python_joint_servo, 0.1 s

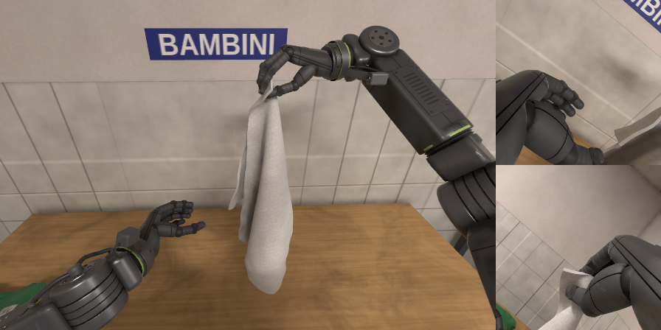R joints 94 38 -55 63 147 -79 -53, 545 -123 1412, -4 71 -70, -3 70 71, 0, tips 15 39 102, 13 50 105, 3 47 103, -11 43 102, -23 45 92. L joints 50 47 -60 131 5 -50 143, 517 27 1184, 37 -91 -20, -92 -38 0, 48, tips 12 -9 104, 18 -70 105, 3 -69 105, -10 -70 102, -23 -71 91. Torso joints 815. Base. Head -10 30. Camera 144 -16 1510, 85 -15 -50, -18 -98 0
right.servo_j([1.645, 0.655, -0.962, 1.097, 2.567, -1.387, -0.918])
right.gripper.move(0.000)
right.move_thumb(0.015, 0.039, 0.102)
right.move_index(0.013, 0.050, 0.105)
right.move_middle(0.003, 0.047, 0.103)
right.move_ring(-0.011, 0.043, 0.102)
right.move_little(-0.023, 0.045, 0.092)
left.servo_j([0.873, 0.819, -1.047, 2.290, 0.094, -0.878, 2.503])
left.gripper.move(0.048)
left.move_thumb(0.012, -0.009, 0.104)
left.move_index(0.018, -0.070, 0.105)
left.move_middle(0.003, -0.069, 0.105)
left.move_ring(-0.010, -0.070, 0.102)
left.move_little(-0.023, -0.071, 0.091)
torso.move(0.815)
base.move(0.000, 0.000, 0.000)
head.move(-0.176, 0.523)

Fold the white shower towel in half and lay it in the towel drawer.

right.move_thumb(0.016, 0.061, 0.089)
right.move_index(0.017, 0.030, 0.097)
right.move_middle(0.004, 0.041, 0.101)
left.servo_j([0.839, 0.697, -1.046, 2.310, -0.044, -1.079, 2.536])
left.gripper.move(0.047)
left.move_thumb(0.012, -0.011, 0.104)
left.move_index(0.018, -0.069, 0.105)
left.move_ring(-0.010, -0.069, 0.102)
head.move(-0.178, 0.525)
